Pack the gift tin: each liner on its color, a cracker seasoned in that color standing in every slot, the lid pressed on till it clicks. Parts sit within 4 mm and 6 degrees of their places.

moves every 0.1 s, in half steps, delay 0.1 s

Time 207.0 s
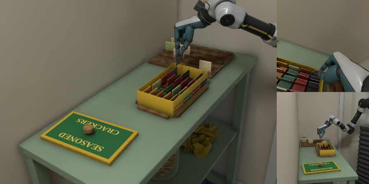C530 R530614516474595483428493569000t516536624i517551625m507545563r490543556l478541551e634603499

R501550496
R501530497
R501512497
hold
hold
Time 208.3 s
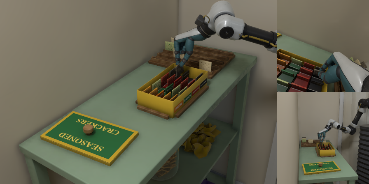C530 R530625515476595482426494567000t516536624i517551625m507545563r490543556l478541551e636605495

R499508504493498498500
R499514504
R498518501
R499522498
R501524497
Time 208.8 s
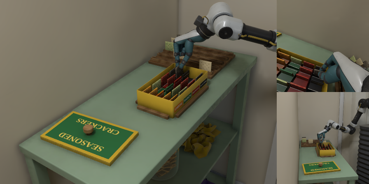C530 R530627515477595479425497566000t516536624i517551625m507545563r490543556l478541551e636605497

R501518496499500503500
R499510496495500504500
R503506501487500511500
R507508508482500514500
R509506510485500511500
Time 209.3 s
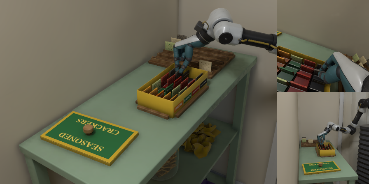C530 R529632515474593475425497566000t516536624i517551625m507545563r490543556l478541551e639605497

R506500504491500505500
hold
hold
hold
R497498499t501507498i500498499
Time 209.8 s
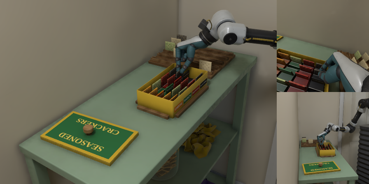C530 R531632516469590468425498567000t516536624i517551625m507545563r490543556l478541551e643602502

Rt500499500i500501500
Rt500498500i500502501
Rt500497500i499505502
Rt500493500i498514501m500499503r500499502l500499501
Ri498512500m500499506r500497503l501497503
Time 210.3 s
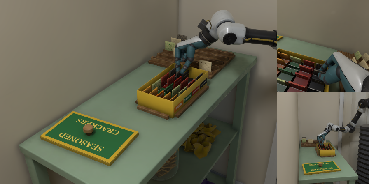C530 R530633516469590468425498567001t515533625i517553626m507545563r490543556l478541551e643602502

Rt500498500i499507499m500500505r500498506l501498505
Rt500502500i500502500m500500503r500499504
R499488498t500503500i500501500m500500502r500500503l500500503
R499468498t499502500m500500502r500500502
R501448515500510500500t500502500m500500502r500500502l500500502
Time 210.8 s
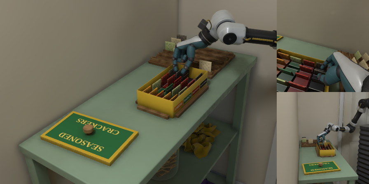C530 R530632516469590468425498567008t516530624i516561626m507544569r490541561l479539556e643602502

R507436542500526500500m500500502r500500502
R512444576502544499500t500501500m500500502r500500502l501500502
R517468604503560501500m500500502r500500502
R519488622503570501500r500500502
R522498630503572501500m499500502l500500501
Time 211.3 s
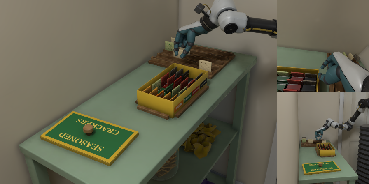C530 R532621529463590478444498583006t515532624i516562625m507544572r490540564l479539559e643596511

R520498630502574499500
R520498630502574499500
R519498628502574499500
R519498628502574499500
R517498627502574499500
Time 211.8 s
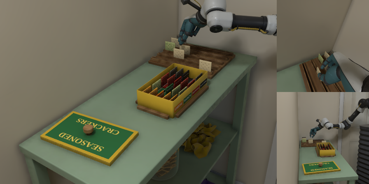C530 R537621562456590503501497600006t515532624i516562625m506544574r490540566l479539560e636593515

R516498625502572499500
R515500615502566499500
R512502601502558499500
R512506587502548499500
R510520562502534499500
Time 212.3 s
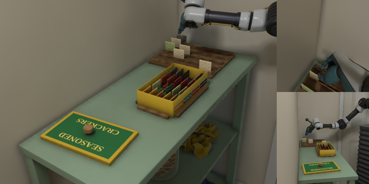C530 R541621592465590527554496584006t515532624i516562625m506544574r490540566l479539560e613588514

R506536536502520499500
R503546509500508500500
R500542500
R503528495
R501512496
